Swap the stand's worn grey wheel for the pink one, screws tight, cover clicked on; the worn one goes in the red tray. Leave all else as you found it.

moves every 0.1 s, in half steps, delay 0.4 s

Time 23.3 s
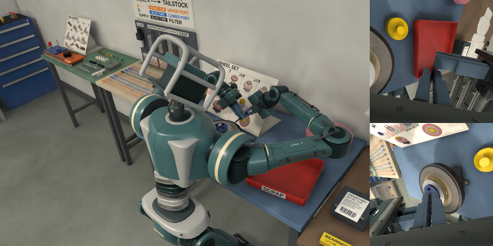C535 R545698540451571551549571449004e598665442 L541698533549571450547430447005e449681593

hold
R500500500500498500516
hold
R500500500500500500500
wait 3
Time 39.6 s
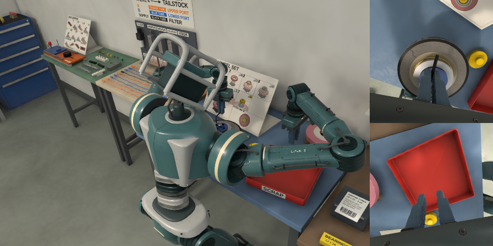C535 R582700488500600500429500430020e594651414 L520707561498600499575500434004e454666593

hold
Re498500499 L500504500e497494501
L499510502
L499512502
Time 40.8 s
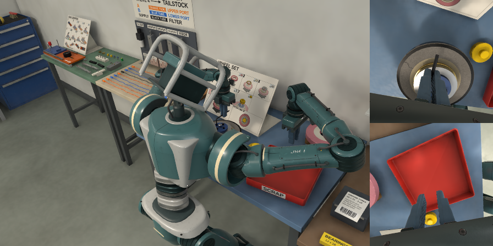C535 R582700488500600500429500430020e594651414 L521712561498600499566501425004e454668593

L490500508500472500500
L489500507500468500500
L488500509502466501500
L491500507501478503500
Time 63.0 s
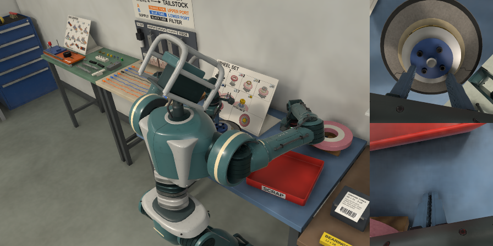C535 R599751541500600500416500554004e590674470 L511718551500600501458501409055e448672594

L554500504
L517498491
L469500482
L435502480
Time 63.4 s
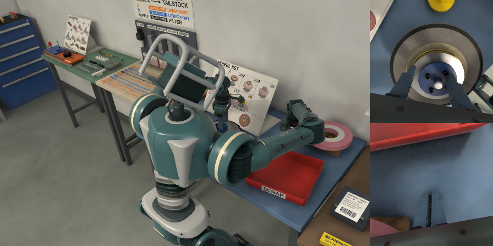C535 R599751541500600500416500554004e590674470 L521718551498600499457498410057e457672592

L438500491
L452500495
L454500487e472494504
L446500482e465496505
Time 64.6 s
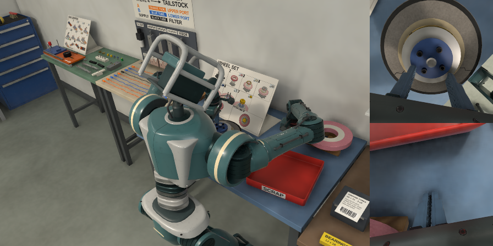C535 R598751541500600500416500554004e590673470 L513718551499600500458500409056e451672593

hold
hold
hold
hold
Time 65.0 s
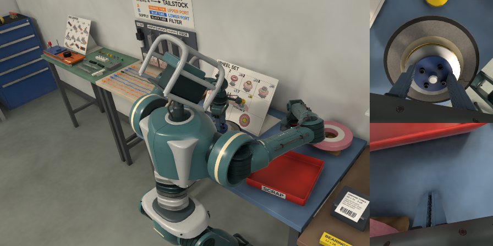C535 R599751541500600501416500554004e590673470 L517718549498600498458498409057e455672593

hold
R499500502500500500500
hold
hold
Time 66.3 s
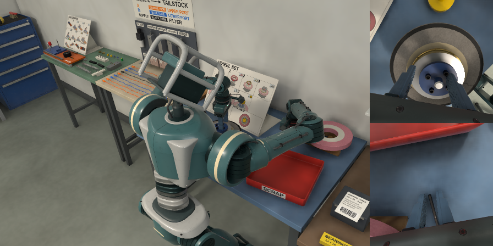C535 R598751541500600500416500554018e590673470 L523718550498600499457498410057e462672591

R493436473500482500500e512458468 L452500495
R487448460498472499500 L455500485
R483456450501466498500 L447500483
R485466451500464500500 L447500499
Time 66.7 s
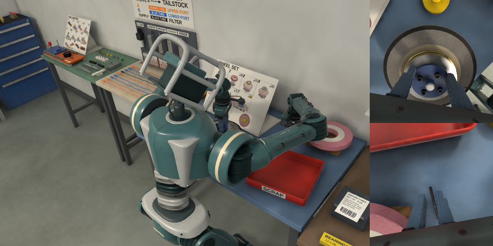C535 R599739541500600501415500552018e592666467 L517718547501600501458501409057e455673593

R483470450500466500500 L483500509
R482468448500466500500 L533500519
R487470448497464501500 L566500525
R488474453497464501500 L563502512
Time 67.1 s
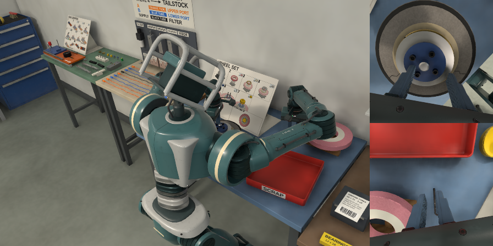C535 R596728532500600501405500533018e595659456 L508717548502600502458502409057e447672594

R484470453500466500500 L548500505
R486470452500466500500e502484450 L546500513
R488474453497464501500e500484453 L557500517e537490492
R484472453497464501500 L552502503
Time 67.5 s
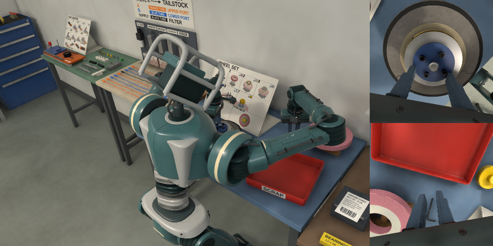C535 R593722522500600501400500509018e597657447 L513718551499600500458500409056e451673593

R485470451500466500500 L514498492
R487474455500466500500 L468500483
R483470455498466499500 L437500481
R481468449498466499500 L439498489
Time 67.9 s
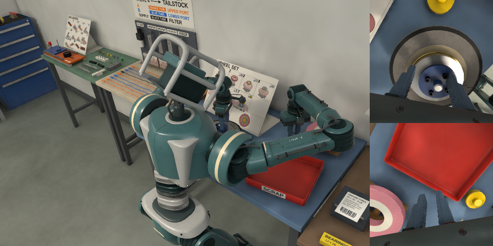C535 R589714510500600501402500479018e597654434 L523718550498600499457498410057e462672591

R486470450499464502500 L452500495
R485470451499466502500 L455500490
R484472453500470500500 L446500485
R489478463500474500500 L449500500
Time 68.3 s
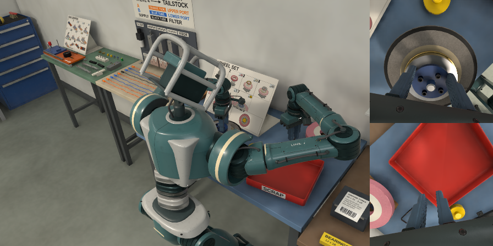C535 R586708501501600501410501457018e597653426 L518718547500600500458500409055e458673592

R493488480498484499500 L484502511
L533502519
R501500498 L564500522
L561502511
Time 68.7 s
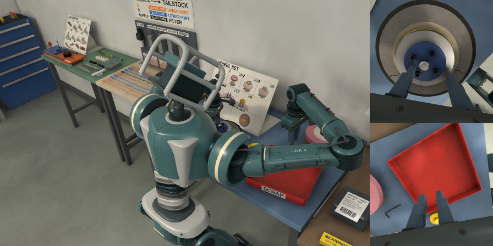C535 R583702491500600501424501435018e595654416 L509717547501600502458502409057e449673594

L548500505
L546500513
L557500517e537488492
Re498494499 L553500501
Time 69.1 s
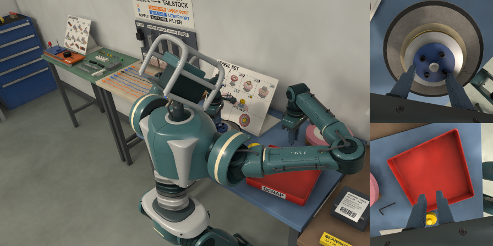C535 R582700488500600500429501430018e594654414 L513718551499600500458500409056e451673593

R500500500 L515498490
L466500482
L435502480
L441498490
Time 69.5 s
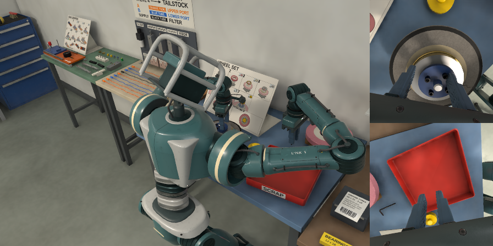C535 R582700488500600500429500430018e594654414 L522718550498600499457498410057e460673592

L464500495
hold
hold
hold
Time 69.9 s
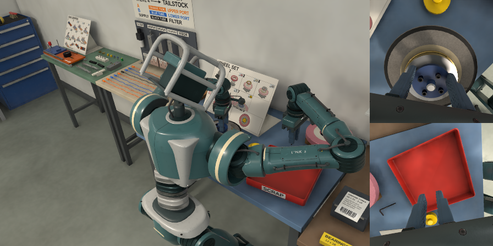C535 R582700488500600500429500430018e594653414 L517718547501600501458501409057e456672593

L502500492
hold
R503500499
hold
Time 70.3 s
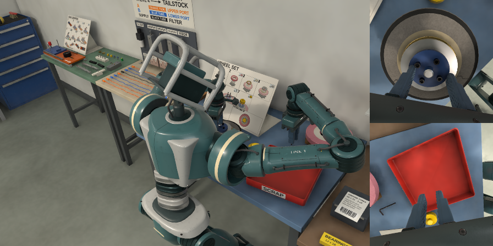C535 R582700488500600500429500430018e594653414 L513718547500600501459501409055e454672593

hold
hold
L492500498
L478500498
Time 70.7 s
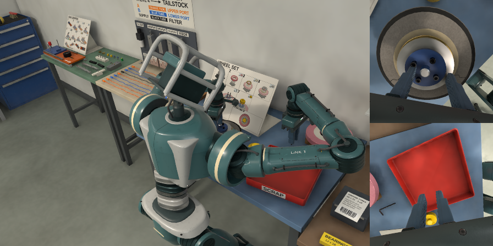C535 R582700488500600500429500430018e594653414 L513718547499600501459500409055e454672593

L457500498
R500500500 L447500499
L484500511
L534500520
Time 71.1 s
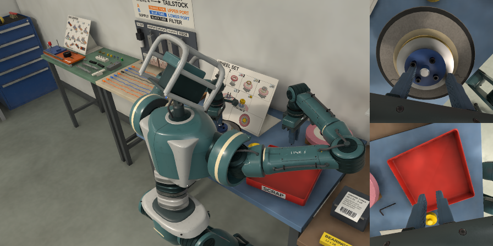C535 R582700488500600500429500430018e594653414 L512718546500600501458500409055e452672593

L564500522
L561502511
L548500505
L546500513
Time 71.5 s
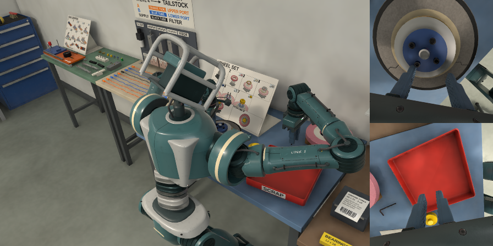C535 R582700488501600500429501430018e594653414 L507717549500600501458501409055e448673594

L557500517
L553502501
L517500491
L468500483
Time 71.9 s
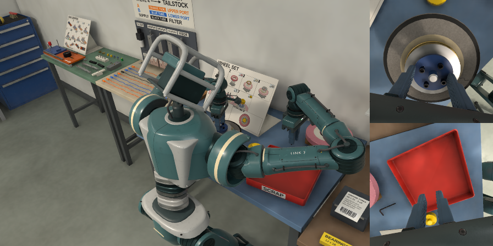C535 R582700487501600500429501430018e594653414 L517718549498600499457498410057e456673592

L433502479
L436498490
L452500495
L455502490
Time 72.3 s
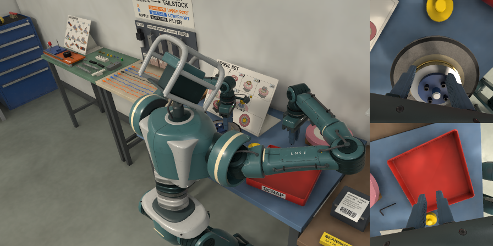C535 R582700487500600500429500430018e594653414 L525718549499600500458499409054e463673591

L446500485e462494505
L449498500
L485502510
L533502519
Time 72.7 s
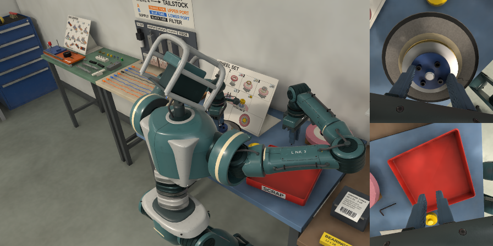C535 R582700488500600500429500430018e594653414 L512718547500600501458501409055e452673593

L564500522
L561502511
L546500504
L542500508
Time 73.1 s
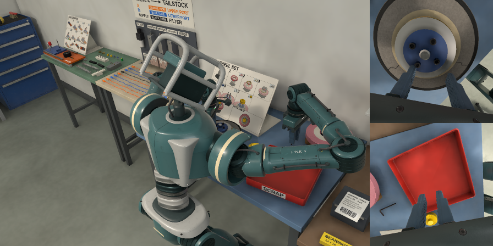C535 R582700488500600500429500430018e594653414 L506718549500600501458501409055e446673594

L557500513
L554502504
L514498492
L466498482
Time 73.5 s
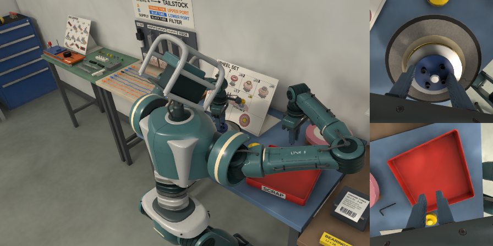C535 R582700487501600500429501430018e594653414 L517718550498600499457499410057e456673592

L433500479
L436498490
R500500500 L453502498
L456502488
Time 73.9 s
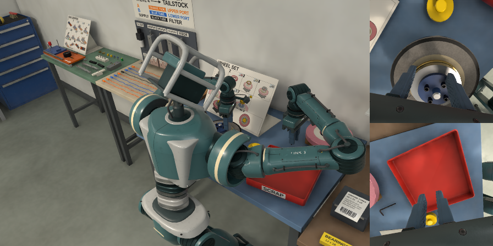C535 R582700488500600500429500430018e594653414 L524718548499600500458499409055e461673591

L445502484e462498505
L448500502e450494505
L484502511e477496503
L533500519
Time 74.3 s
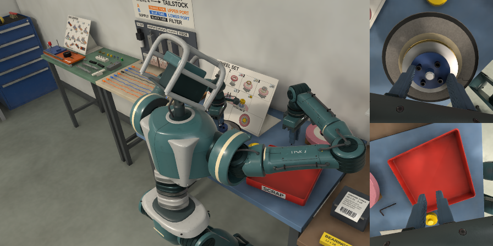C535 R582700488500600500429500430018e594653414 L514717548501600502459502409057e454673593

L564500522
L561502511
L535500504
hold
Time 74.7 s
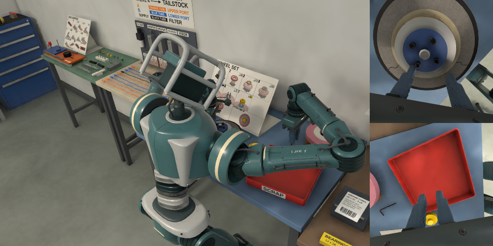C535 R582700488501600500429501430018e594653414 L507718549500600501458501409055e448673594

L507500509
L505500508
hold
hold
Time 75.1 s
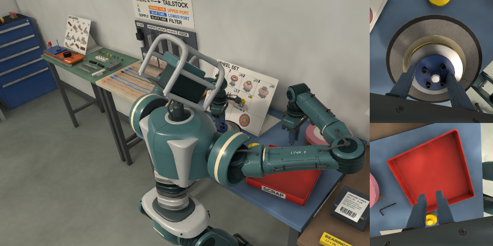C535 R582700488500600500429501430018e594653414 L517718550499600500458499409056e455673593

hold
hold
L517500507
L530500508
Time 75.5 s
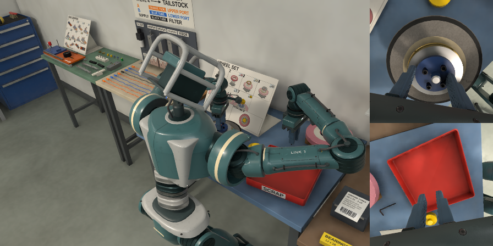C535 R582700488500600500429501430018e594653414 L517718550499600499458499409056e455673593

L546500504
L556500500
L517500491
L466500482
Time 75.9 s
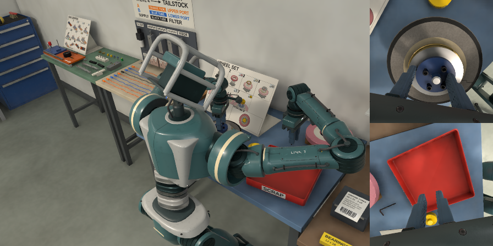C535 R582700488500600500429501430018e594653414 L518718551499600500458500409055e456673592

L432502478
L436498490
L454500496
L459500487
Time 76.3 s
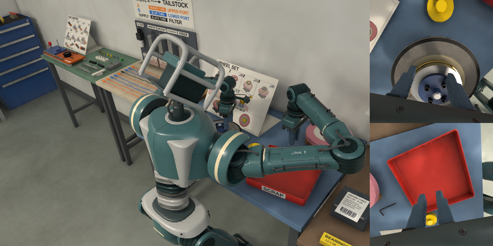C535 R582700488500600500429500430018e594653414 L525717549499600500458500409055e463673591

L453498493
L446500501
L485502510
L536500517
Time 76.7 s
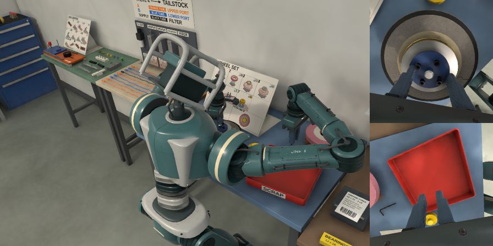C535 R582700488500600500429500430018e594653414 L513718547500600501458501409055e454673593

L565500520e544496496
L561502511e548494494
L545500503e535496495
L537500504
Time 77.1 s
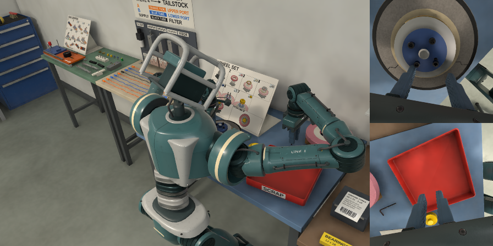C535 R582700488500600500429500430018e594653414 L506718548501600501458501409055e446674594

L549502503
L558500500
L544500496
L513500487
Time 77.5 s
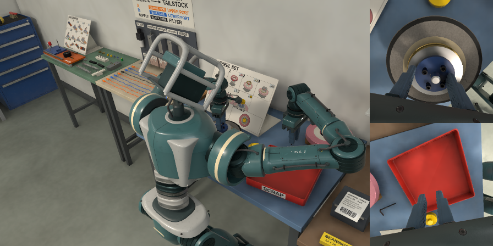C535 R582700488500600500429501430018e594653414 L518717551499600500458500409055e456673592

L470500480
L441498486
L433500495
L440500499
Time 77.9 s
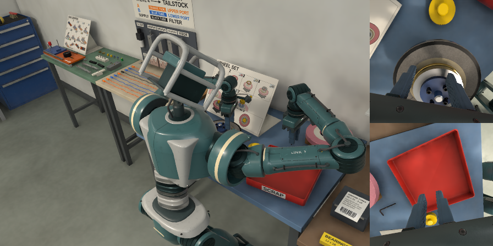C535 R582700488500600500429500430018e594653414 L528718550499600500458499409055e465673590

L454500499
L459500490
L455500494
L446496501
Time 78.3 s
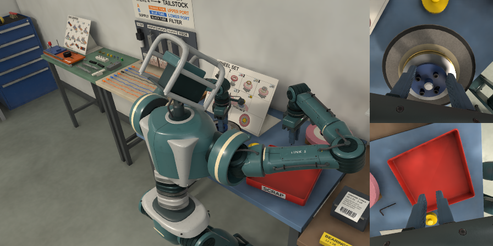C535 R582700488500600500429500430018e594653414 L517718547501600501458501409056e455673593

L461474495
L493450500
L526456520
L540474531
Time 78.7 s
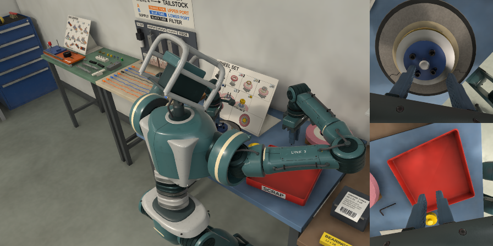C535 R582700488500600500429500430018e594653414 L508717548501600501459501409057e449673593

L527488521
L509496508
hold
hold
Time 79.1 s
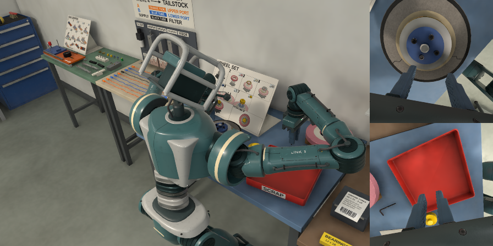C535 R582700488500600500429500430018e594653414 L506710549500600500458500409055e447670594

R471506525502500501540 L483502520498514499525
R443512550502500501540 L466504542498526496500e433500502
R431514562500500500540 L457506553498530496500
R430514563501500503540e505482586 L457504553498532496500
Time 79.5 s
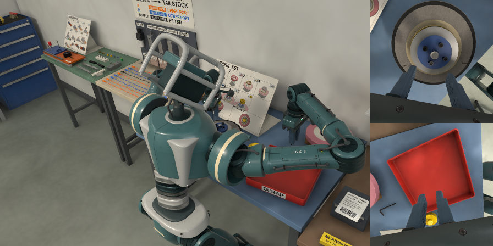C535 R582700488500600500429500430018e594653414 L509708552500600500458500409055e448669594

R427516564502500504539e500480586 L461504551498532496500
R427516564e495484590 L465504544498528496500
R427516564502500501500e490488592 L479502527499516497500
R429514565
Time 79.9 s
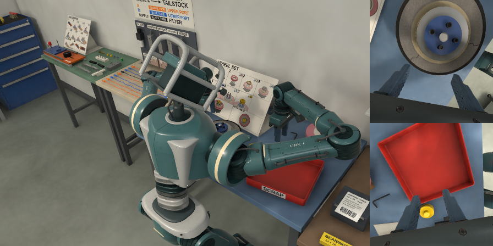C535 R568703501499600501429500430050e596650430 L501709563502600498439500421080e432670594

R430516563503500502500
R428516562
R432514560
R441512553501500503500e468498569
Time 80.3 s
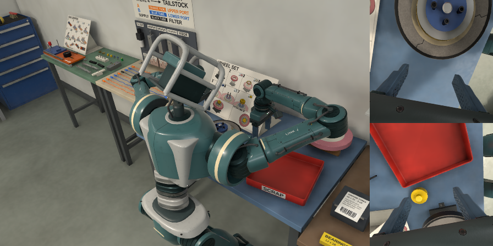C535 R554706513499600502429500430080e595647445 L496710569503600497429500430080e423670592

R466506531
R490500508502500501500 L500500500
hold
hold
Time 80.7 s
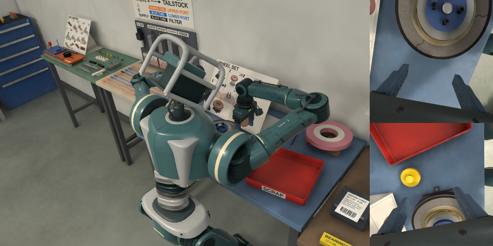C535 R538710527498600503429500430080e589647466 L496710569503600497429500430080e424670592

R497534501 L497530501
R495568501 L496560500
R494576503 L498570499
R494568503 L502566497
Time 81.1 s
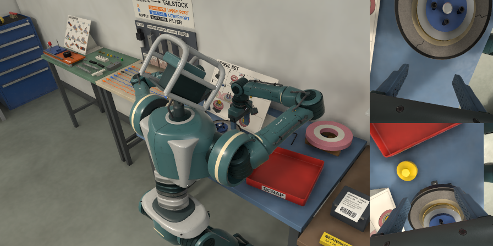C535 R536710529497600503429500430080e586647471 L496710569503600497429500430080e423670592

R492554505 L506554494
R492540509e493514517 L510538492500500500500
R490520513 L511520490
R487504513 L513506487
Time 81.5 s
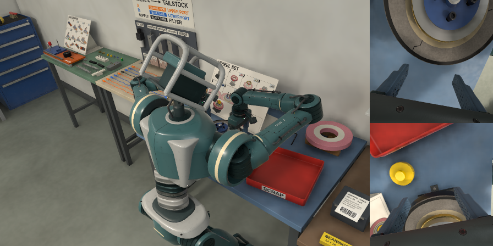C535 R534723530497600503429500430080e587653473 L496722569503600497429500430080e422674592

R484500516 L514500485
R481500521 L517500482
R482498522 L518500481
hold
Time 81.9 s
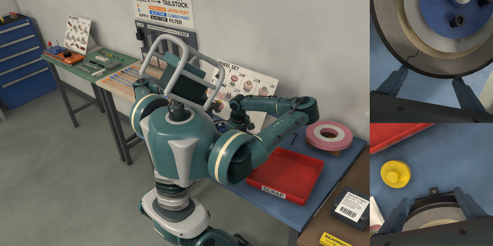C535 R533731531498600502429500429080e585657477 L498729567502600498429500430080e425678592

hold
R480490523 L518492481
R480482523 L519484479
R480476523 L521478480
